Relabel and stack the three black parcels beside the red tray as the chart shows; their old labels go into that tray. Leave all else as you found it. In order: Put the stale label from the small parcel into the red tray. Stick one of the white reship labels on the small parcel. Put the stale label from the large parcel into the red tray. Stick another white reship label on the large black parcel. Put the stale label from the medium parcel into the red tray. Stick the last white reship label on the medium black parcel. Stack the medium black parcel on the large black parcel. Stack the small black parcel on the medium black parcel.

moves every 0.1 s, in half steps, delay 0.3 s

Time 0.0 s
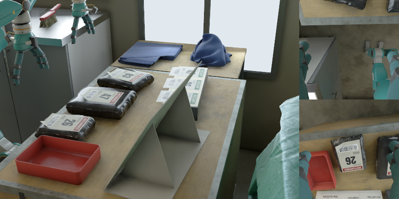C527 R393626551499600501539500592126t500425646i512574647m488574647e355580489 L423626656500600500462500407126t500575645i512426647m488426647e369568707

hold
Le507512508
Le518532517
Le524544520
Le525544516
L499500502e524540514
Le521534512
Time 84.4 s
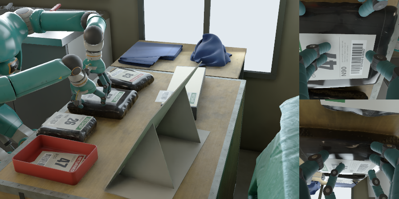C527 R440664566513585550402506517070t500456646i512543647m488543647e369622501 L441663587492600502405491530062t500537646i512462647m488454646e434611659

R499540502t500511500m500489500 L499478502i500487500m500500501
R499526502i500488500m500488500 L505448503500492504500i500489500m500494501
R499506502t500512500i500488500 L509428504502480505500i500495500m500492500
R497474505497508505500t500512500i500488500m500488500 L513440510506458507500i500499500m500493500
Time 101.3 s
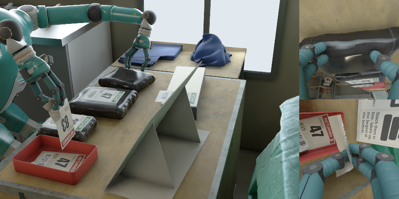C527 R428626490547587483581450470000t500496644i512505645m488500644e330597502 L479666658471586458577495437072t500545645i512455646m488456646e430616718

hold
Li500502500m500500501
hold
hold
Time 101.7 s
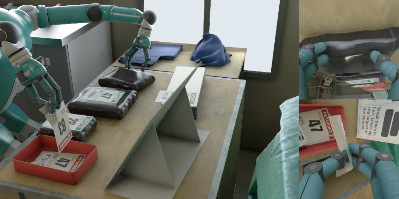C527 R427626487547587483582450470000t500496644i512505645m488500644e330597502 L479666658471586458577495436072t500545645i512455647m488456646e430615718

R504502500 Lt500496501i500503500m500500502
hold
hold
hold
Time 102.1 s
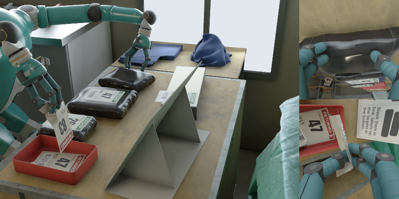C527 R427626487547587483582450470000t500496644i512505645m488500644e330597502 L479666658471586458577495436072t500545645i512455647m488457646e430615718

R505516498500498500500 Lt500496500i500502500m500501501
R508532497
R509546495
R511554496 Lt500495500
R511558496
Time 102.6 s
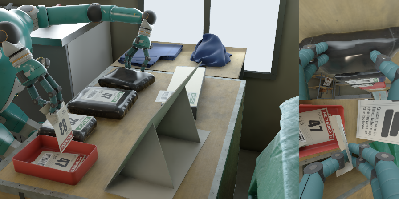C527 R427627487547587483582450471000t500496644i512505645m488500644e330597502 L479665658471586458577495437071t500545646i512457647m488457647e430615718

R510558498500498500500e498506499
R504554500501498503500e501508498
R499548502502498505500
R495538502503500508500
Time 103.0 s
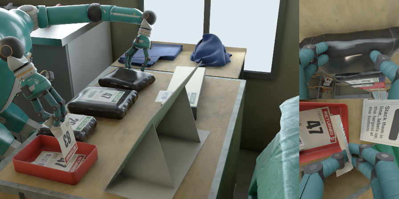C527 R429636486547587483582450471000t500496644i512505645m488500644e329597502 L479666658471586458577495437071t500545646i512457647m488457647e430615718

R492528503505500509500
R495516502 Li500501500
R499506502501500503500t500522486i500477486m500493497 Lm500502501
Rt500517490i500481489m500498499
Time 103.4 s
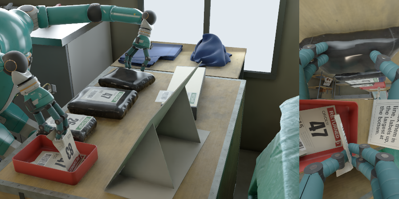C527 R428648487544588485584453471000t500496644i512505645m488500645e329597502 L479666658471586458577495437071t500545646i512457647m488456647e430616718

hold
R500502500499500502500t500513493i500486493m500498500
R488508503502500510500t500505498i500495498m500499500
R473516510506502516500t500499500i500501500m500500499
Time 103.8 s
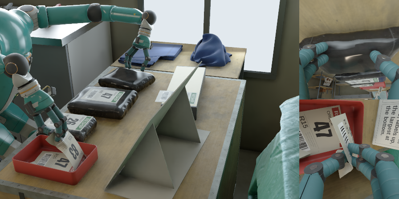C527 R427650487542590486585456470000t500496644i512505645m488501645e330597502 L479666658471586458577495437071t500544646i512457647m488456647e430616718

R468528511507502523500t500498500i500502500m500502500 Lt500494499
R468538511509500528500t500497500i500503500m500503500
R473546511511500532500t500496500i500504500m500505501 Lt500494500
R475550510511500532500t500485501i500513501m500519501
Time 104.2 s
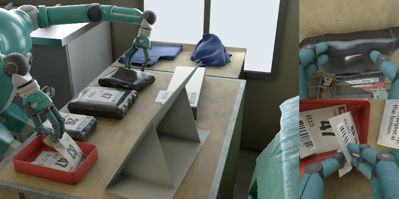C527 R425651488538592487587460470000t500495644i512506645m488501645e330597502 L479666658471586458577495437071t500544646i512457647m488456646e430616718

R481548507510500531500t500473501i500521501m500531501
R488546506510500531500t500463499i500526501m500537500 Lm500502502
R493544506511500532500t500458496i500528501m500530500 Lt500496501
R496540503511500532500t500459493i500526500m500523500
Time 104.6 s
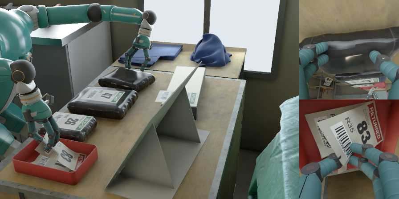C527 R417660491515599494593484467003t500489644i512512645m488507645e335595501 L479666658471586458577495436069t500543645i512457646m488457646e430616718

R497536501510500531500t500471494i500517500 Lt500496500
R502528501509500528500 Li500499500m500503501
R505520498507500519500t500496500m500502500
R508514497504500511500t500503503i500501500
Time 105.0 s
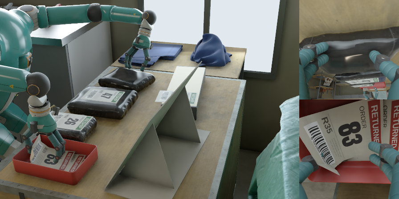C527 R414670492492600503594509467087t500441642i512544647m488546646e347595501 L479665658471586458577495436069t500543646i512458647m488457647e430615718

R507518499t500507504i500503500 Lt500496500
R507520499t500510504 Lt500496500
R508522497t500511504i500506501m500503501
R506522496501500503500t500512503i500508501m500505501
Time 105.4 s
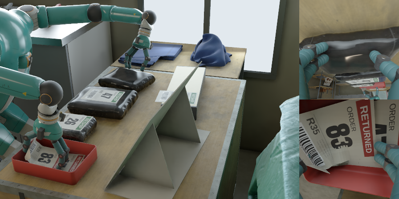C527 R414672491479597508592522468105t500428640i512549646m488551646e357596501 L479666658471586458577495436069t500544645i512458646m488457647e430616718

Rt500512502i500511500m500507501 Lm500501501
R500520500500498504500t500509501i500513500m500509501 Li500499500
R497520501500498504500t500508501i500515500m500510501
R497520501501500503500i500516500m500511501 Lm500501502
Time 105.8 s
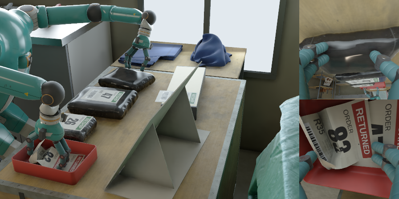C527 R415673491480598507592521467089t500439645i512544646m488546646e358596501 L479666658471586458577495436069t500544645i512458646m488458646e430616717

R497520501501500503500i500517500m500511501 Lt500496501
R497518501i500517499m500511500 Li500498501
R497520501500500504500t500500501i500517498m500511499 Li500499501m500500502
R500520500t500499500i500516498m500510499
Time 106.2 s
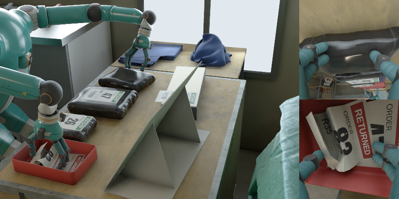C527 R415673491482598506592519467082t500449646i512546647m488548647e356596501 L479666658471586458577495436069t500544645i512457646m488458646e430616718

R498518499501500503500t500498500i500515499 Lt500496500i500501499m500500501
R498518499t500498499i500513499
R496518500t500498499i500510499
R496516500500500504500t500501500i500505500m500503500 Lm500500501
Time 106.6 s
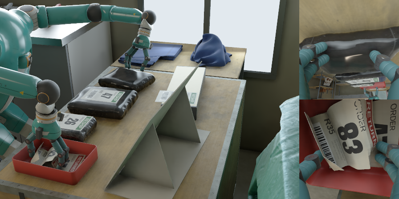C527 R414673492483598505593518467087t500449646i512553646m488553646e354596501 L479665658471586458577495436070t500544646i512456647m488458647e430616718

R496516500t500507500i500494501m500494501
R497516501t500515500i500486502m500486502 Lt500497500
Rt500523498i500478501m500478501
R495514502t500525496i500473501m500474500
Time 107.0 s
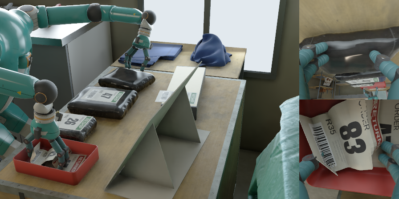C527 R413673492485599505593515467094t500448645i512560646m488559646e352595501 L479666658471586458577495436069t500544646i512457646m488457647e430616718

Rt500514497i500481500m500482500 Lt500498500
Rt500512497i500480498m500481497
Rt500484503i500499501m500502500
Rt500483504i500500501m500503501
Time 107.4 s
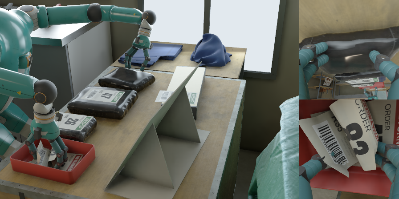C527 R413673492486599505593515467064t500467645i512548646m488547647e352595501 L479666658471586458577495436069t500543646i512457646m488457646e430616718

R498508499t500473502i500514502m500514501 Lt500499500
R498510499t500469499i500525501m500524501
R498512499t500464495i500537499m500535499 Lm500500502
R498514499t500468493i500541497m500538497
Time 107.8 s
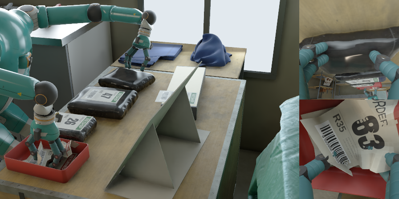C527 R412674492484599506593517467043t500470644i512531645m488531646e352596501 L479666658471586458577495436069t500543645i512457646m488457646e430616718

Rt500492499i500538495m500536495 Lm500499502
R501520498t500507503i500530494m500527494
R498520499t500509503i500525494m500502500 Lm500498502
Rt500509502i500520494m500487503
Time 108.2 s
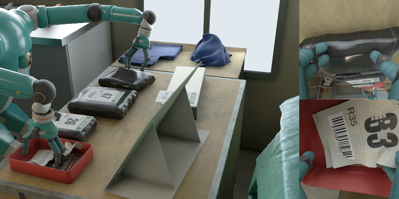C527 R411673493484599505593516467099t500432643i512548647m488549647e351595501 L479666658471586458577495436070t500545645i512457646m488458646e430616718

Rt500506501i500510496m500484504 Lt500497501
R500514500501500507500t500502500i500494502m500485504 Lt500498501
Rt500499500i500482505m500484504 Lm500498502
Ri500481505m500482505 Lm500498501
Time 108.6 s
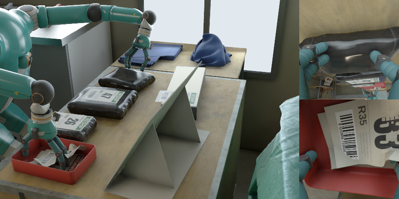C527 R411674493486599505593515467124t500437645i512580642m488575643e350595501 L479666658471586458577495436070t500544645i512457646m488458647e430616717

Ri500483504m500480505
Ri500484504m500481505
Ri500485504m500481504
Ri500487503m500483503
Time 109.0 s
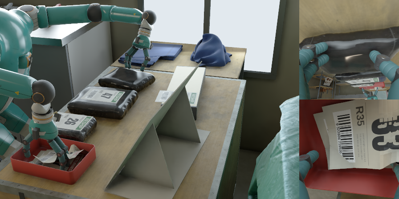C527 R412674492487599504593514467116t500438646i512573643m488569644e350595501 L479665658471586458577495436069t500544646i512457646m488457647e430616718

Ri500488503m500484503
Ri500489502 Lt500499500
hold
hold
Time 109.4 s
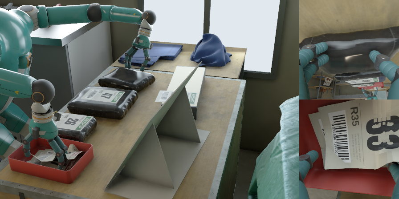C527 R412673492487599504593513467108t500438646i512564646m488562646e350595501 L479666658471586458577495436069t500544646i512457646m488457647e430616718

R498502499t500502500i500492501m500492501 Lt500499500
R506488496t500511500i500489500m500490499 Lm500497501
R521480497t500511500i500490500 Lt500500501
R531478499501500503500t500510500i500490499m500491499
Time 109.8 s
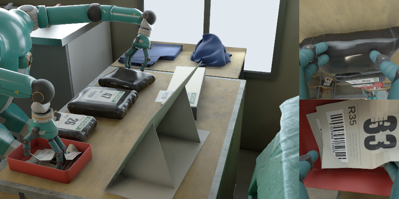C527 R412673492487599504593513467101t500438646i512557647m488555647e350595501 L479666658471586458577495436069t500544645i512457646m488457646e430616718

R538488498500500500500t500508500i500489500m500489500 Lm500498502
R543500498499500497500t500507500i500489500m500488500
R542504500t500508500i500488500m500488500
R542502500499500497500t500509500i500488500m500488500 Lt500501500
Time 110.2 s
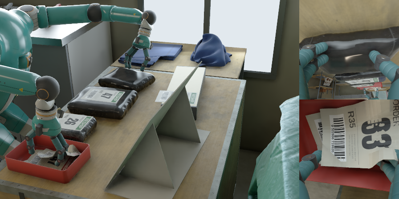C527 R414670492484599505593517467081t500448646i512546647m488545647e354595501 L479666658471586458577495436069t500543645i512457646m488457646e430616718

R538502498t500509500i500488500m500493500
R536504495t500512500i500494500m500494500
R535502492498500499500t500512500i500496500m500496500 Lt500501500
R534502489t500505500m500498500e531498510
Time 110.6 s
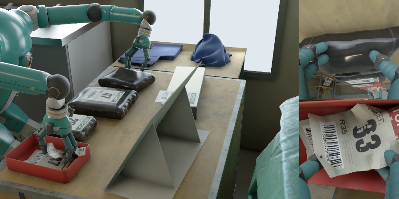C527 R424669492486599505593515467055t500458646i512531647m488530647e361596502 L479665658471586458577495436069t500543646i512457646m488457647e430616718

R532502489t500511497i500490497m500490497
R534500489t500521492i500482494m500482494 Lt500501500
R531502490t500523491i500482493m500482493
R528502491t500512496i500493498m500493498
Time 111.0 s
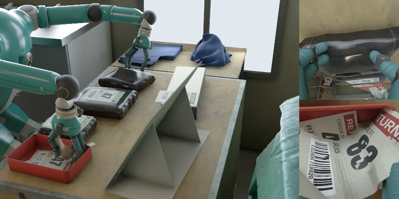C527 R431670490486599505593514467036t500471646i512524647m488524647e368597504 L479666658471586458577495436069t500544645i512457646m488457647e430616718

R519496493t500487506i500515505m500516505 Lt500502501
R508486497i500517506m500520507 Lm500497501
R502480501m500515504
R500486500m500505501
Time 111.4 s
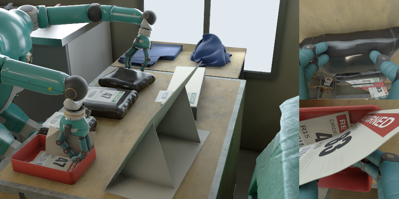C527 R436669488486599505593514467000t500491638i512507641m488506641e375598506 L479666658471586458577495436070t500544645i512457646m488457647e430616718

hold
Rm500499500
L503502499500500500500
hold
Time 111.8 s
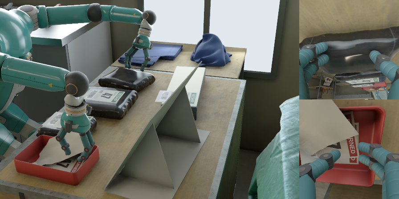C527 R438666488487599504593514467029t500477645i512522647m488524647e375597506 L479666658471586458577495436070t500544646i512457646m488457647e430616718

hold
Lt500499500m500501500
R500500500
L500504500
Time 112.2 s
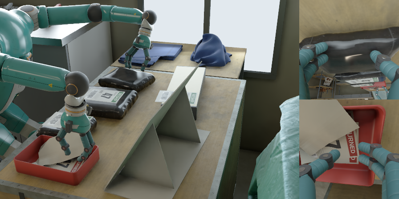C527 R438666488486599504593514467030t500476646i512523647m488523647e375597506 L479665658471586458577495436071t500545646i512457646m488456647e430616718

R490502502 L498510499t500498500i500502501
R476504504 L498518499t500493499i500506500m500505499
R464506505 L496524500t500488498i500509499m500509499
R459508507 L496532500503500499500m500510500
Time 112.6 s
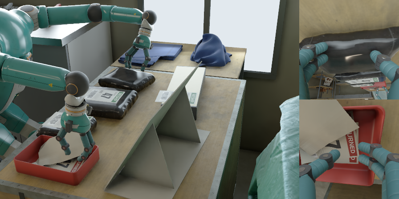C527 R437666488486599504593514467030t500476646i512523647m488523647e375597506 L479665658471586458577495436072t500545646i512457646m488455647e430615718

R459508507 L496534498t500493499i500504500m500507500
R460508505 Lt500497501i500500501m500505501
R462508506 Lt500499501i500498501m500503501
R461506508 Lt500500501i500497501m500502501
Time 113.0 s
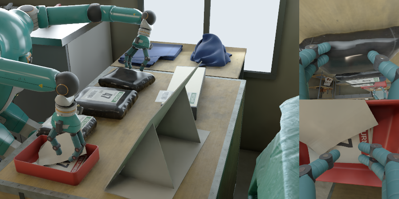C527 R429667489487599504593514467030t500476646i512523647m488523647e368596504 L479666658471586458577494436063t500540645i512463645m488457646e430616718

R462506506 Lt500501501
R462506506 Lt500502501i500496501m500502501
R480506506 Lm500501501
R505506504
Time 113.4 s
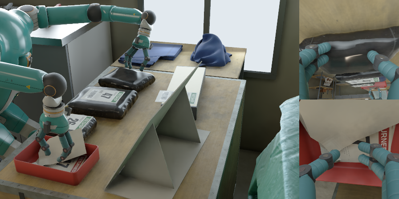C527 R421668491487599504593514467030t500476646i512523647m488523647e358596502 L479666658472586458577494436063t500540645i512462646m488457646e430616718

R527506504 Lt500503500
R537506502
R540504499501500498500
R541502497 Lt500503501
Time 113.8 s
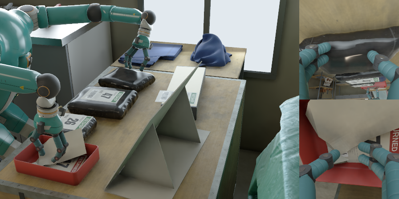C527 R416669492487599504593514467030t500476646i512523647m488523647e353595501 L479666658472586458577494436063t500540645i512462646m488457646e430616719

R539502496
R536502495
R533502491
R531502490
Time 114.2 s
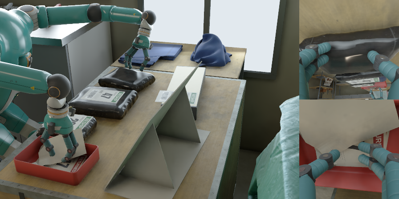C527 R425669492488599505593513467030t500476646i512523647m488523647e361596502 L479666658471586458577494436063t500540645i512462646m488457646e430616718

R531502490
R532502489
R532502489e534500512
R531502490 Li500495501
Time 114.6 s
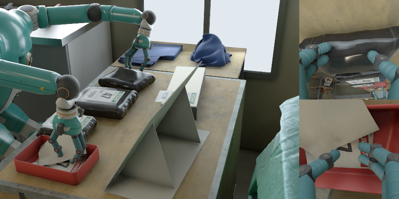C527 R432669490488599505593513467030t500476646i512523647m488523647e368597503 L479666658472586458577494436063t500540645i512462646m488457646e430616718

R520494494
R507488499
R497472501
R492458503
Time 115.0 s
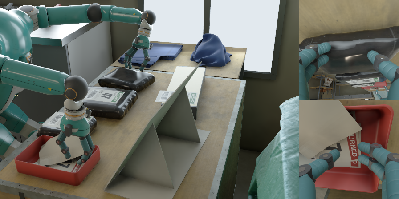C527 R438669488488599505593513467030t500476646i512523647m488523647e375598506 L479666658472586458577494436063t500540645i512462646m488457646e430616718

R495454502
R499460502
R502476501
hold
